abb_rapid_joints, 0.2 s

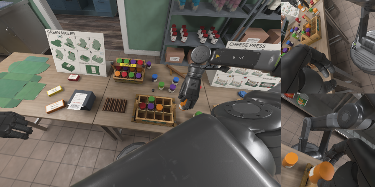R joints 50 95 -66 125 -60 88 70, 177 -350 1002, -2 1 -100, -72 69 3, 34, tips 15 22 124, 24 70 125, 6 71 125, -10 43 56, -22 42 51. L joints 115 75 -122 105 -48 77 90, 333 319 1048, 0 0 -100, 33 94 0, 10, tips 15 -34 125, 24 -60 125, 6 -59 125, -10 -40 66, -21 -39 59. Torso joints 379. Base. Head -27 56. Camera 53 -33 1460, 50 -25 -83, -45 -89 0
T_ROB_R: MoveAbsJ [50.2,94.6,-66.0,125.1,-59.7,87.6,70.2], vmax, fine, tool0;
T_ROB_R: g_MoveTo 33.7;
T_ROB_R: Set_thumb [15.1,21.6,124.3];
T_ROB_R: Set_index [23.6,70.0,125.4];
T_ROB_R: Set_middle [5.9,70.5,125.1];
T_ROB_R: Set_ring [-9.8,42.7,55.7];
T_ROB_R: Set_little [-21.8,41.6,51.1];
T_ROB_L: MoveAbsJ [114.6,74.6,-122.4,104.6,-48.3,76.9,90.5], vmax, fine, tool0;
T_ROB_L: g_MoveTo 10.4;
T_ROB_L: Set_thumb [15.0,-33.8,124.6];
T_ROB_L: Set_index [24.0,-59.5,125.0];
T_ROB_L: Set_middle [6.1,-59.0,125.3];
T_ROB_L: Set_ring [-9.9,-40.4,65.9];
T_ROB_L: Set_little [-21.5,-39.2,59.4];
Set_torso [379.5];
Set_base [0.0,0.0,0.0];
Set_head [-27.0,56.0];

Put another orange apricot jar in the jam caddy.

T_ROB_R: MoveAbsJ [51.8,83.3,-63.0,120.8,-61.5,90.1,78.5], vmax, fine, tool0;
T_ROB_R: g_MoveTo 19.2;
T_ROB_R: Set_thumb [16.2,38.5,120.3];
T_ROB_R: Set_index [22.5,61.4,123.6];
T_ROB_R: Set_middle [5.9,62.7,122.1];
T_ROB_R: Set_ring [-9.9,43.0,55.5];
T_ROB_R: Set_little [-21.4,41.7,51.2];
T_ROB_L: g_MoveTo 10.3;
T_ROB_L: Set_thumb [15.0,-34.7,124.5];
T_ROB_L: Set_index [24.0,-59.6,125.0];
T_ROB_L: Set_middle [6.1,-58.9,125.3];
T_ROB_L: Set_little [-21.3,-39.2,59.3];
Set_base [0.1,0.0,0.0];
